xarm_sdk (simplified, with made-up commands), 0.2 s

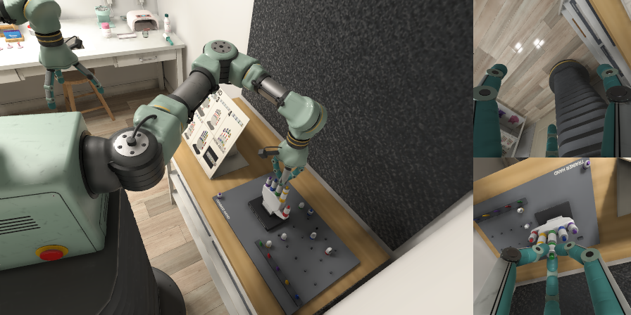R 106 -612 226, 0 0 -100, 83 -55 0, 10, tips 0 -13 145, 11 7 144, -11 7 145. L 482 -14 337, 0 0 -100, 0 -100 0, 142, tips 0 82 147, 71 -41 147, -71 -41 147. Base. Camera -326 -276 820, 65 -26 -71, -27 -96 11
right.set_servo_cartesian([106.0, -612.1, 225.7, -179.8, 0.0, 56.4])
right.set_gripper_position(58)
right.move_thumb(0.0, -13.2, 144.6)
right.move_index(10.6, 6.6, 144.2)
right.move_middle(-10.9, 6.6, 144.6)
left.set_servo_cartesian([481.6, -13.6, 336.6, -179.9, 0.1, 0.0])
left.set_gripper_position(850)
left.move_thumb(0.0, 82.0, 146.6)
left.move_index(71.1, -41.0, 146.5)
left.move_middle(-71.1, -41.0, 146.5)
base.move(0.0, 0.0, 0.0)

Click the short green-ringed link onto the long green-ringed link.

right.set_servo_cartesian([106.2, -613.4, 220.6, -179.8, 0.0, 56.4])
right.set_gripper_position(193)
right.move_thumb(0.0, 16.4, 123.9)
right.move_index(-23.9, -13.7, 111.0)
right.move_middle(24.3, -15.2, 110.6)
left.set_servo_cartesian([482.1, -13.3, 336.5, -180.0, 0.0, 0.0])
